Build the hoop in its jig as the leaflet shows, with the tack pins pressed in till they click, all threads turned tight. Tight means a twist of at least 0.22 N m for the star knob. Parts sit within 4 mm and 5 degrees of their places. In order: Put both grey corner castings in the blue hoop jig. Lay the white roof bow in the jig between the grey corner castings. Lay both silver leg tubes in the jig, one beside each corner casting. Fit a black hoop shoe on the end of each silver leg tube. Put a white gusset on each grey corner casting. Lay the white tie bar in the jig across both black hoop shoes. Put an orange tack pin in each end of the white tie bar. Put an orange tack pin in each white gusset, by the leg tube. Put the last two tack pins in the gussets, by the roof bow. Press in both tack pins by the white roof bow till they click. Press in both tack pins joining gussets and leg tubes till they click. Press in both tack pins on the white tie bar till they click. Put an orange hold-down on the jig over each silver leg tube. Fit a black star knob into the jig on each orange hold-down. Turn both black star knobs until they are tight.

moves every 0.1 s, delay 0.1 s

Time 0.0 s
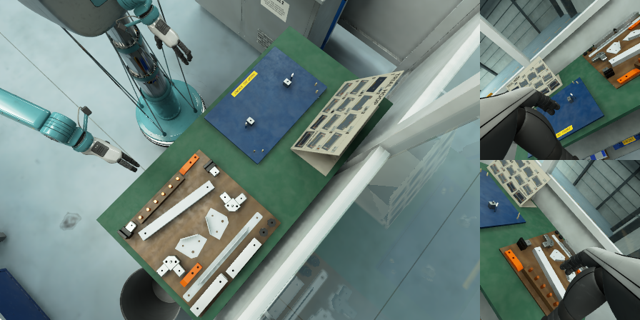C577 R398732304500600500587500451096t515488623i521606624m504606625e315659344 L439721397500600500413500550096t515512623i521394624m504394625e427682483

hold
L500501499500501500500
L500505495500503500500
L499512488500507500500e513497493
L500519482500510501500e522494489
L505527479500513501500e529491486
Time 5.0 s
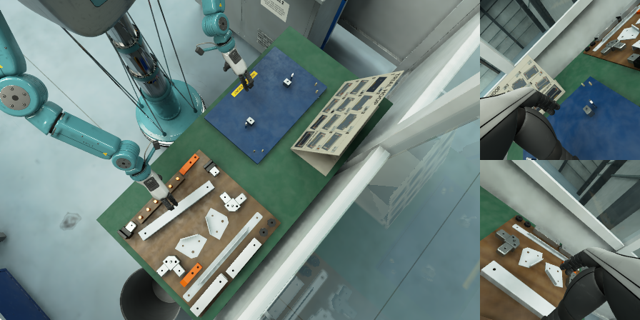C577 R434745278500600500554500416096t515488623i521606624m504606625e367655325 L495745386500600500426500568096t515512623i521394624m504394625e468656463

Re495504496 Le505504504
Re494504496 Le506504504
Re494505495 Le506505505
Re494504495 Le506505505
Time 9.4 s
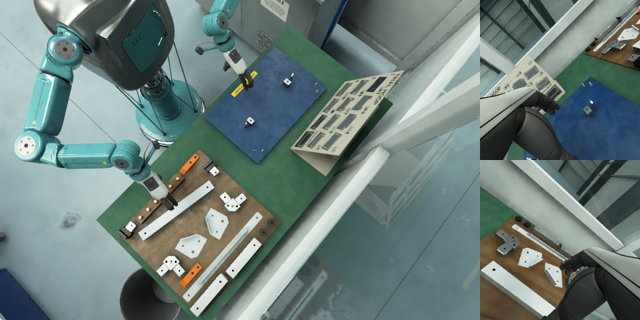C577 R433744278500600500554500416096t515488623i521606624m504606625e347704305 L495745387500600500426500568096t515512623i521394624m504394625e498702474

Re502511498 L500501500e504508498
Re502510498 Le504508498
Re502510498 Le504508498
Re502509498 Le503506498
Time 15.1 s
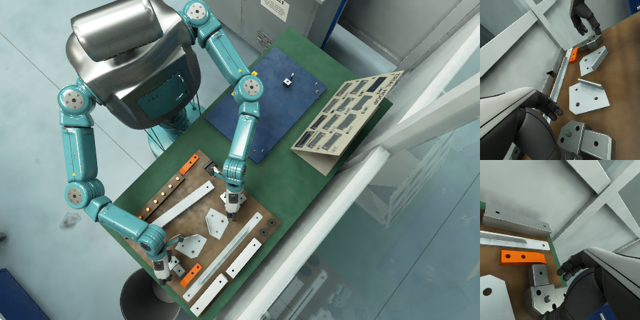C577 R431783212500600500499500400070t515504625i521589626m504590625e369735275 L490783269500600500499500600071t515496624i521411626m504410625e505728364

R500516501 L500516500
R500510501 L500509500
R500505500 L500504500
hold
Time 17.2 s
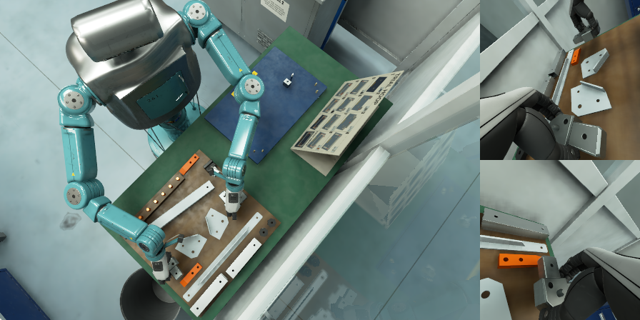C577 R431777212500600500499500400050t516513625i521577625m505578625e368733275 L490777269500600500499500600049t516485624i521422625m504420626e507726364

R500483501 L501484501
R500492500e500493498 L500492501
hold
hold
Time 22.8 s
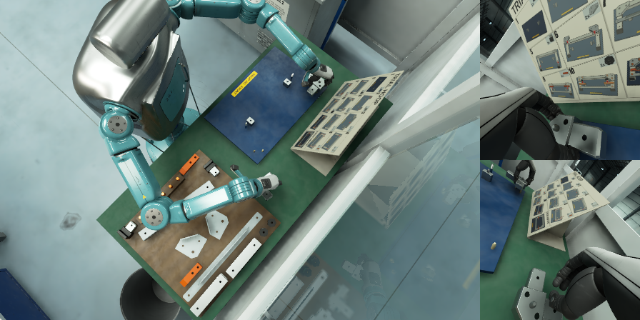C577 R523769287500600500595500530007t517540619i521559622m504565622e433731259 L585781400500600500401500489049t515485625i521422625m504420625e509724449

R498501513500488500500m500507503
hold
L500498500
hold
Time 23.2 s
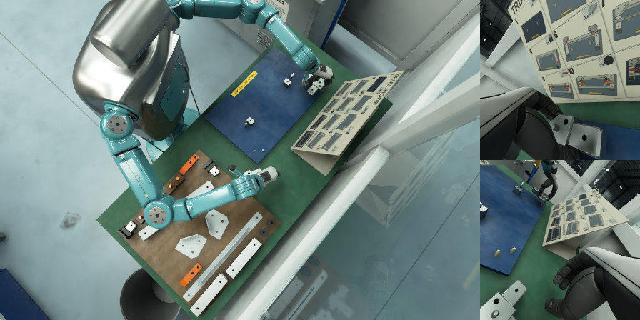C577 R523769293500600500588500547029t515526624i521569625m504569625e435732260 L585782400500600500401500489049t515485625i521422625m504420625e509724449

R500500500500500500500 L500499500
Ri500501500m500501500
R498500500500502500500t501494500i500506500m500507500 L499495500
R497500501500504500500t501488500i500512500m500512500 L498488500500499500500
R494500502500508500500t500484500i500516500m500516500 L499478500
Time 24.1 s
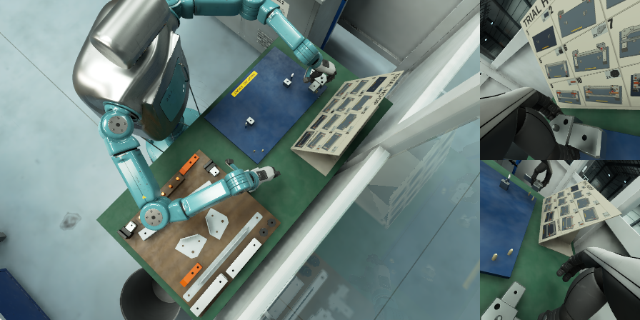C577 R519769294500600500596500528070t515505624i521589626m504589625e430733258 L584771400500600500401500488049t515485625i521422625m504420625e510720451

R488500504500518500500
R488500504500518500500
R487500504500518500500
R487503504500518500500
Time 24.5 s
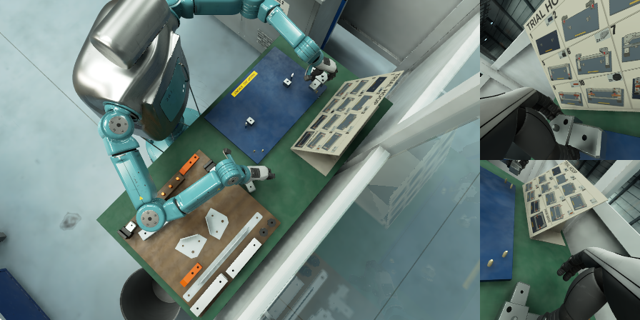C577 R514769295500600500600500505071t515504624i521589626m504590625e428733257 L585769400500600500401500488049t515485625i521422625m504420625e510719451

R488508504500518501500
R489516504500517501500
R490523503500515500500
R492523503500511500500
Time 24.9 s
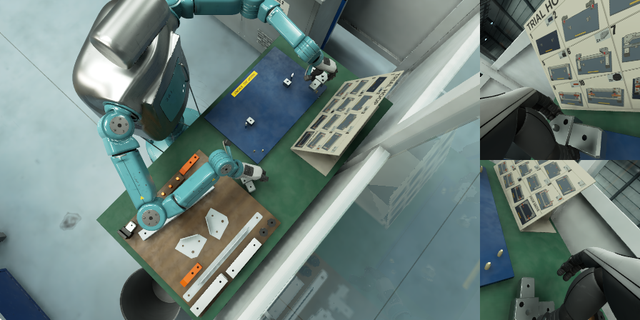C577 R509773297500600500598500478071t515504624i521589626m504590625e427737258 L585769400500600500401500488049t515485625i521422625m504420625e510719451

R495516502500506500500
R497508501500503500500
hold
hold
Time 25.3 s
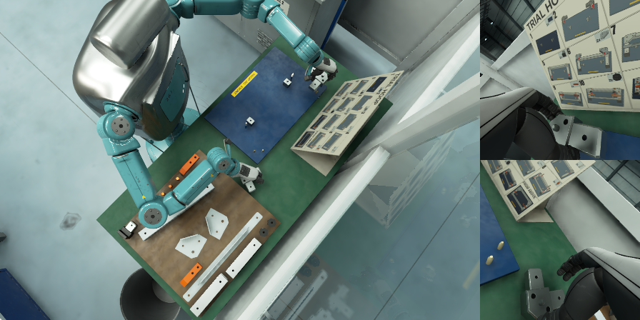C577 R507780298500600500594500467071t515504624i521589626m504590625e426741260 L585769400500600500401500488049t515485625i521422625m504420625e510719451

hold
hold
hold
R501500499
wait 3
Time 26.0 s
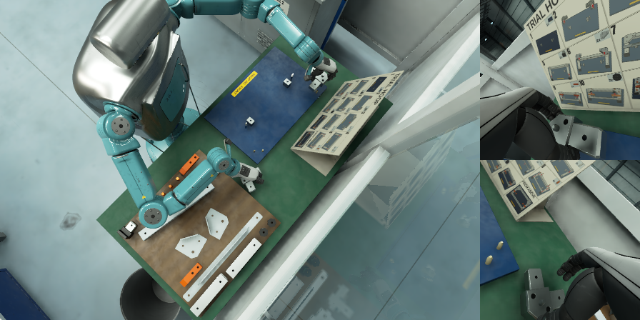C577 R507780297500600500594500467071t515504624i521589626m504590625e426741260 L585769400500600500401500488049t515485625i521422625m504420625e510719451

R499503500
R499508500
R499515500e498502500
R499520500
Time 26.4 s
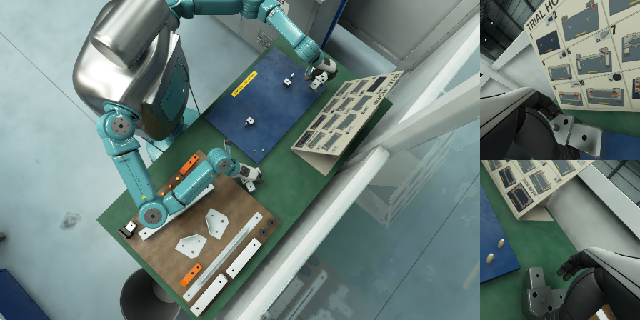C577 R507782298500600500594500467071t515504624i521589626m504590625e426741260 L585769400500600500401500488049t515485625i521422625m504420625e510719451

R500522500
R500522500
R499517500
R499510500 Lt503471493i500518497m499511497
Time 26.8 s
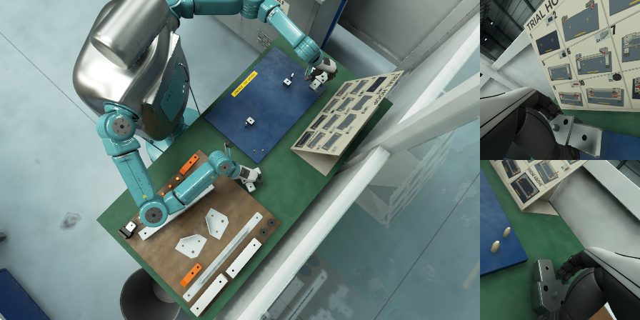C577 R507791297500600500594500467071t515504624i521589626m504590625e425744261 L585769400500600500401500488049t515485625i521422625m504420625e510719451

R500504500
hold
hold
Rt500504500i500499500m500497500
Rt500510500i500493500m500492500
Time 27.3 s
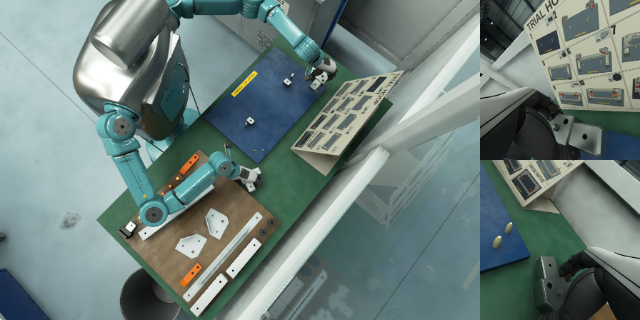C577 R507793297500600500594500467071t515504624i521589626m504590625e424745261 L585769400500600500401500488049t516485624i521422626m503421625e510719451

Rt500513500i500489500m500488500
Rt500512500i500489500m500488500
Rt500498500i500489500m500499500
R500500500t500503500i500498500m500499500
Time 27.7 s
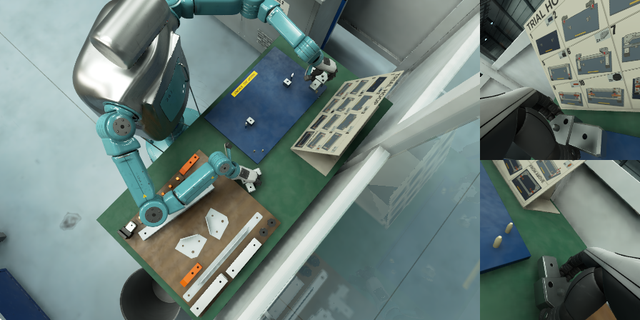C577 R507793298500600500594500467053t516512624i521580626m504581626e424745261 L585769400500600500401500488049t516485624i521422626m503421625e510719451

Rt500515498i500493498m500495498
Rt501527496i500489498m500491498
R500499500t502529494i500485497m500491497 L499500500
R500493500t502530494i500483497m500489498 L499504499500499500500
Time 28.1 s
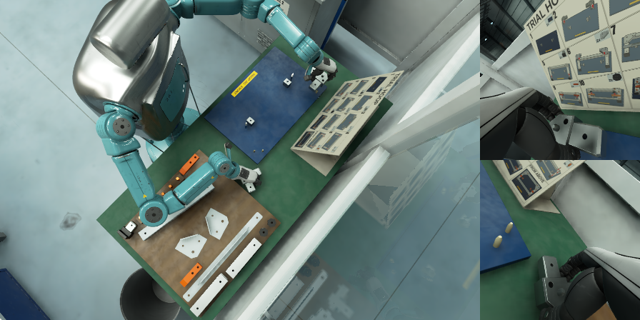C577 R506793298500600500594500467051t515513624i521578625m505580625e424745261 L585769400500600500401500488049t516485624i521422626m503421625e510719451

R500485501499499500500m500488498 L500511500
R501474502499496500500 L500520500t501471493m501511497
R502468504500492500500 L499526500
R503474507500487500500 L499523500
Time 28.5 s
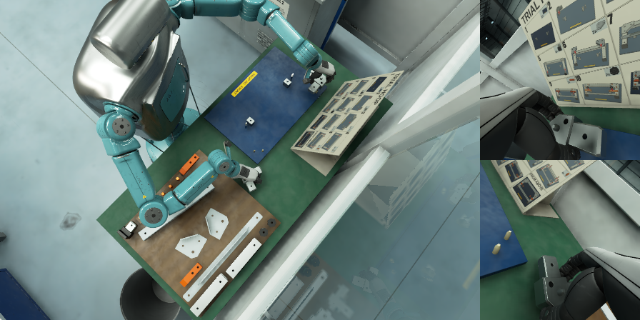C577 R507786298500600499596500471050t515514624i521578625m505579626e425743261 L585776400500600500401500487049t516485624i521422626m504420625e509722450

R503484509500484500500 L499515500e499504498
R504493510500482500500 L500506500
R504497510500481500500
R504499510500481500500
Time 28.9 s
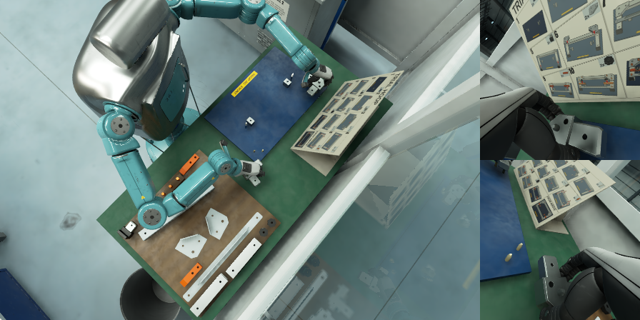C577 R508780303499600499600501498050t515514624i521578625m505579626e426739259 L584782400500600500401500487049t516485624i521422626m504420625e509725449

R504499511501481499500
R504499511501481499500
R504499511500480500500
R504498510500480500500
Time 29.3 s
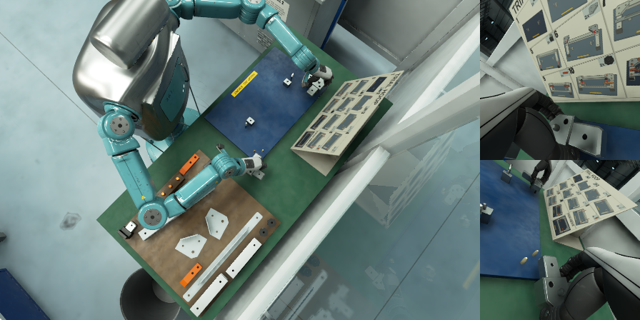C577 R510780307500600500597500523050t515514624i521578625m505579626e427738259 L584782400500600500401500488049t516485624i521422626m504420625e509725449

R504498511500481500500e508494501
R504499511500481500500e509495501
R504499510500481500500e510497503
R504499510500481500500e510499504
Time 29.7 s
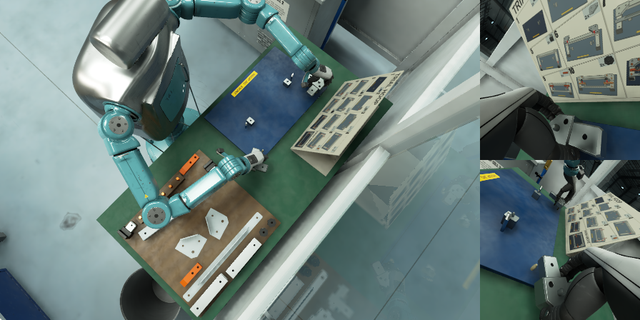C577 R512781311500600499586501550050t515514624i521578625m505579626e431736260 L584782400500600500401500488049t516485624i521422626m504420625e509725449

R504498511500481499500e511499505
R504499511500481500500
R504499510501481500500
R504499510501481500500 Lt500471493
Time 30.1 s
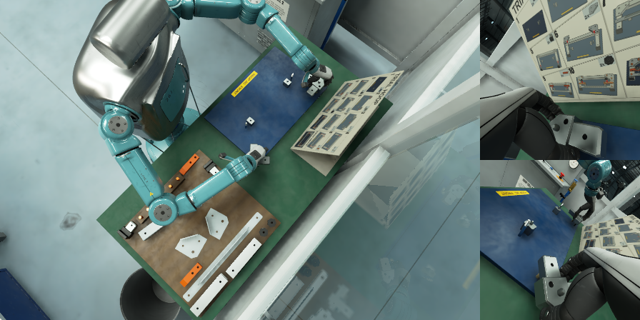C577 R514780316500600499569501573050t515514624i521578625m505579626e436736262 L584782400500600500401500487049t516485624i521422626m504420625e509725449

R504498510500481500500
R504498511500480499500
R504499511500480499500
R504499511500481500500
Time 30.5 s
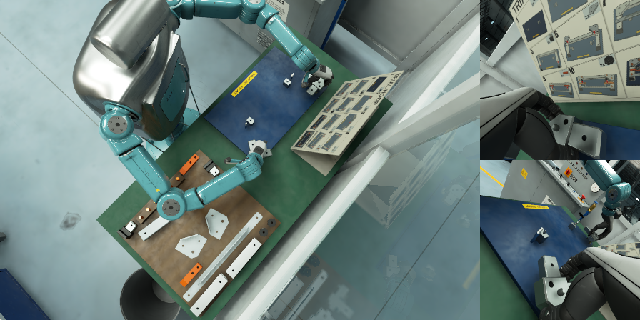C577 R516780320500600500545500589050t515514624i521578625m505579626e442736266 L585782400500600500401500487049t514485624i521422626m504420625e509725449

R504498511500481500500
R504498511500481500500
R503499510499481500500
R503499510499482500500
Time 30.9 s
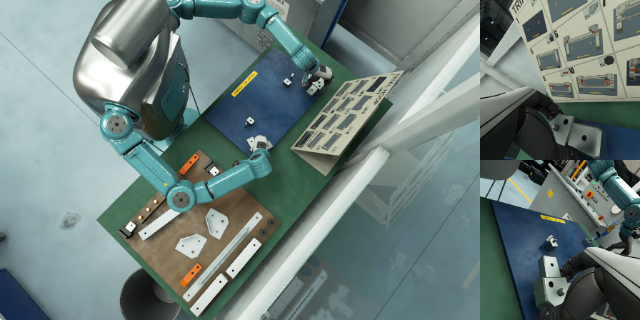C577 R517780325500600500514500599050t515514624i520578625m505579626e452736275 L585782400500600500401500487049t514485624i521422626m504420625e509725449

R503499509500484500500
R502502507500488500500
R502504504500493500500
R500502502500496500500
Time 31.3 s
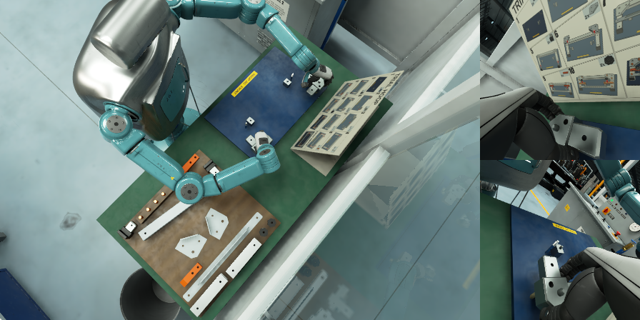C577 R519781328500600500497500600050t515514624i520578625m505579626e456735279 L585782400500600500401500487049t514485624i521422626m504420625e509725449

hold
R500499500
hold
Lt503471493
L499499500500499500500
R499502499500499500500 L499502500500498501500
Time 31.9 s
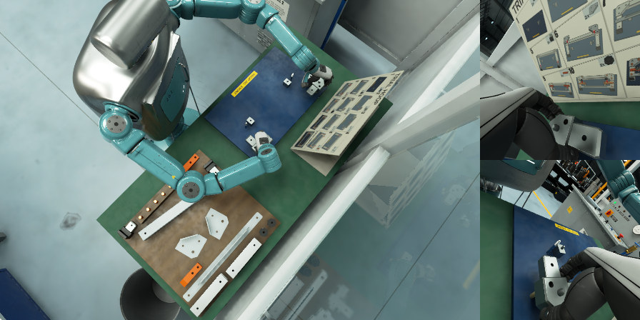C577 R519782328500600500494500600050t515514624i520578625m505579626e457735281 L585782400500600500401500488049t514485624i521422626m504420625e509725449

R498506498500498500500 L500506500501498502500
R499509499501498500500 L500509500
R500508500t503529494m498489497 L500509500
R500504500 L500505500
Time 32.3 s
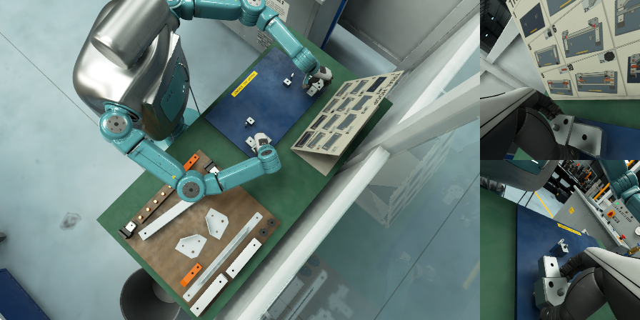C577 R518785328500600500492500600050t515514624i520578625m505579626e457737281 L584784400498600501401498485049t515485624i521422626m504420625e509726448

R499501500
hold
hold
hold
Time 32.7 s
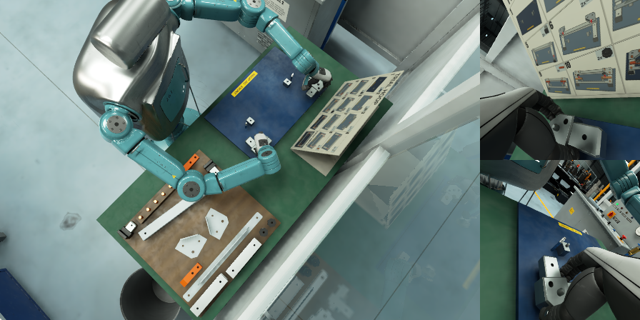C577 R518786328500600501492499600050t516514624i520578625m504579625e457737282 L585786400498600501401498485049t515485624i522422626m504420625e509727447

R500502500500499500500 L499502500500501500500
R500505500500498500500 L499505500499502500500
R499507500 L499507500
R499507500 L500506500
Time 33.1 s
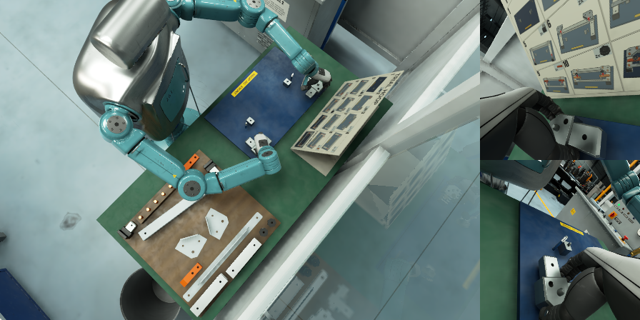C577 R519788328500600501490500600050t516514624i520578625m504579625e457738282 L585788400498600500401498487049t515485624i522422626m504420625e509727447

L500503500
Rt501529493i501483497 L499500500
L499500500
hold
R500500500500500500500t500522496i501487498m500492498 L500501500t502478496i499514498m500509499
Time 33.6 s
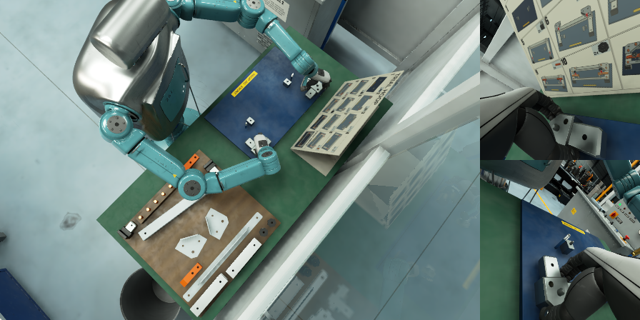C577 R518789328500600500490500600050t516514624i520578625m504579625e457738283 L585789400499600500401499487049t515485624i522422626m504420625e508728447

Rt500507500i500495500m500497500 Lt500492499i500505499m500503499
Rt500499500i500501500m500501500 Lt500501500i500499500m500499500
Rt500499500i500501500 Lt500501500i500499500m500499500
Rt500499500i500502500m500502500 Lt500501500i500498500m500498500
Rt500498500i500502500m500502500 Lt500502500i500498500m500498500
Rt500495500i500506500m500506500 Lt500506500i500495500m500494500
Ri501507500m500506500 Lt500507500i500495500
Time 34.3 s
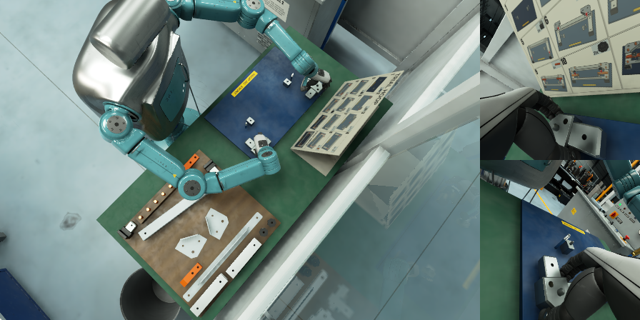C577 R518789328500600500490500600055t516511624i520580625m504582626e457738283 L584789400498600500401498487055t515488624i521419625m504417625e508728447

Rt500498500i501504500m500503500 Lt500504500m500497500
Lt500501500i500499500m500501500
R500499500t499501500m500499500 L500498500t500499500
R500492500 L500491500
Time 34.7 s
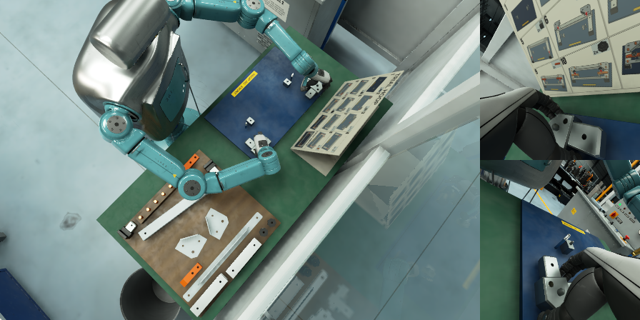C577 R518789328500600500490500600064t516507624i521586625m504587626e457738283 L584789400498600500401498487065t515493624i521414626m504413625e508728447

R500483500e501489495 L500482499t500499500
R500470500 L499469495
R500462500 L499461490500500499500t500497500i500502500m500503500
R499466500 L498467485t500495500i500505500m500505500
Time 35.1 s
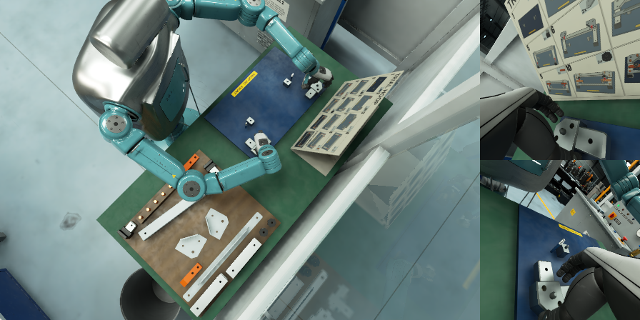C577 R519782328500600500490500600063t515508624i521586625m504586626e458735281 L584782399498600500401498487063t515493624i521415626m504414625e509725448

R500477500 L498479484500501499500e503488493
R500489500 L499491490t500494500i500504500m500502500
L500497497500500499500t500499500i500501500
Lt500495500i500504500m500503500
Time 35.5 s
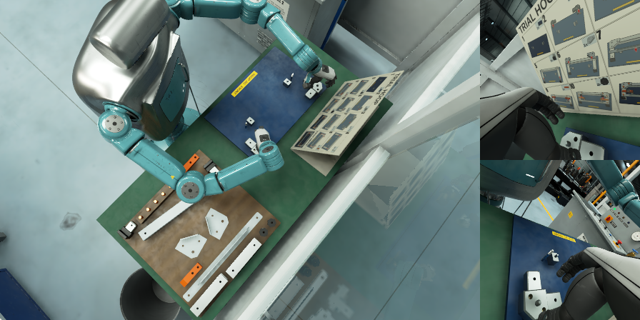C577 R518772328500600500490500600063t515508624i521586625m504586626e459730280 L584772393500600500401500488052t515487624i521420626m504419625e510720446

Lt500501500i500499500m500501500
hold
Lm500499500 B498499495
Lm500499500 B493498487
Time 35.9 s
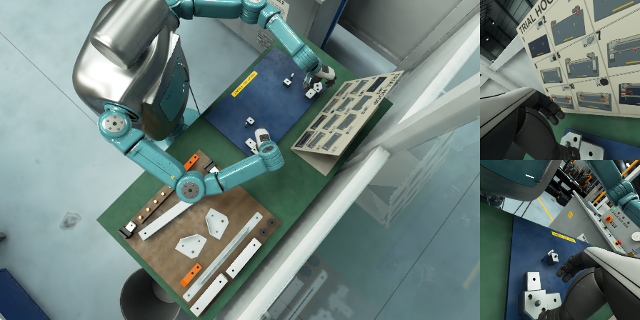C577 R518772328500600500490500600063t515508624i521586625m504586626e459730280 L584772393501600500401501488052t515487624i521419626m504420625e510720446

B488496477
B484494468
B480493460
B476492452
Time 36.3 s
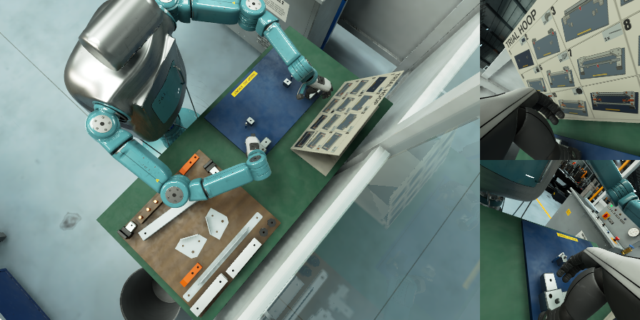C577 R507772318500600500499500600063t515508624i521586625m504586626e447730276 L578772378500600500400500496053t515487624i521419626m504419625e509720438

B473492445
B469491439
B466490434
B464489429
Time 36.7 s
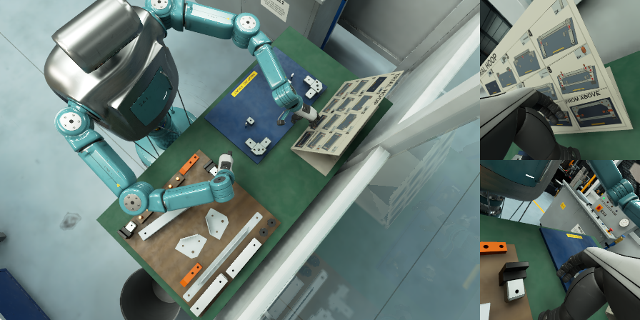C577 R480772301500600500516500599063t515508624i521586625m504586626e415730270 L560772347500600500401500514053t515487624i521419626m504419625e503720420

B463489425
B461489423
B461488422
B461488421
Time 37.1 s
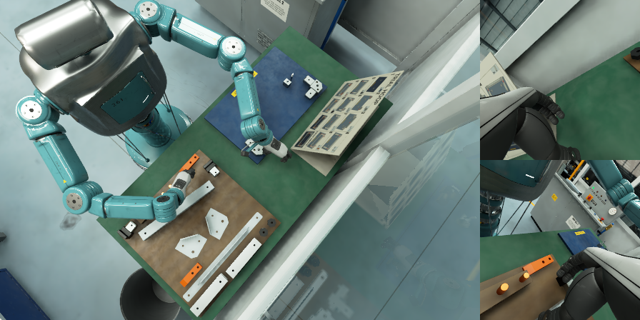C577 R440772286500600500539500592063t515508624i521586625m504586626e370731271 L529772312500600500407500536053t515487624i521419626m504419625e491720396

B461489422
B462489424
B463489428
B465490432
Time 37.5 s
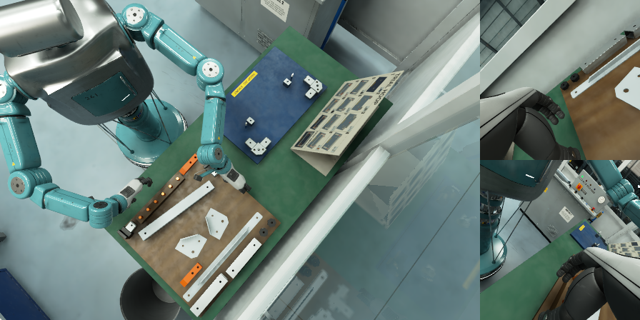C577 R396772281501600500560500580063t515508624i521586625m504586626e325731283 L489772285500600500418500558053t515487624i521419626m504419625e472720375

B468490437
B472491443
B476492450
B479493458
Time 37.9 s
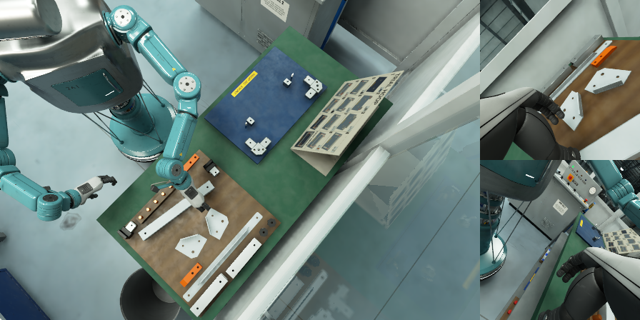C577 R362772284501600500574499567063t515508624i521586625m504586626e291731301 L454772270500600499431501572053t515487624i521419626m504419625e454720362

B483494466
B487496474
B492498483
B497499493
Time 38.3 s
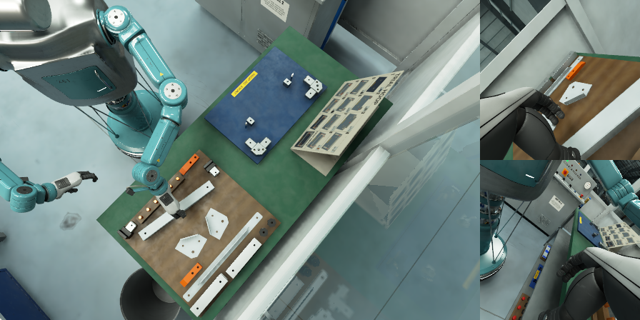C577 R345772288501600500580499560063t515508624i521586625m504586626e274731314 L435772266500600499438501579053t515487624i521419626m504419625e442720356

hold
hold
hold
hold
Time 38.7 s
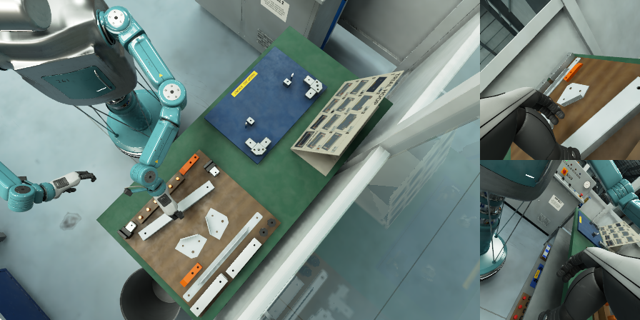C577 R344772288500600500581500559063t515508624i521586625m504586626e272731315 L434772265500600499439501579053t515487624i521419626m504419625e441720355

L501506497
L502513495501501500500
L502515496
L501512498
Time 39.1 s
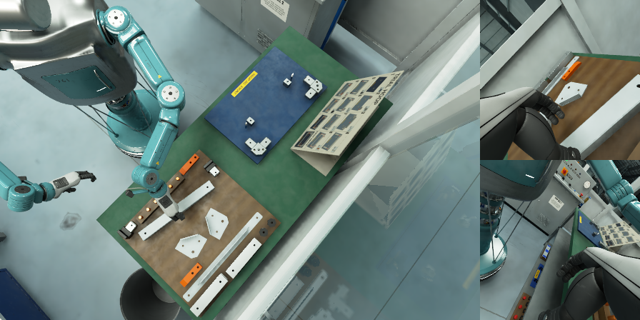C577 R344772288500600500581500559063t515508624i521586625m504586626e272730315 L434775264500600500439500580053t515487624i521419626m504419625e440721355

L500507500
hold
hold
hold
L501503500
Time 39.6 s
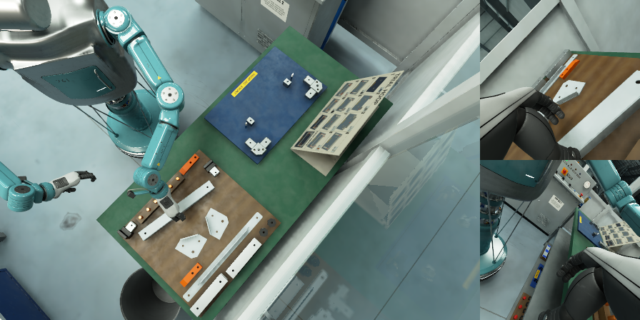C577 R344772288500600500581500559063t515508624i521586625m504586626e272730315 L434778264500600500439500580053t515487624i521419626m504419625e439723354

L501507499
L500514499
L500520500
L500522500
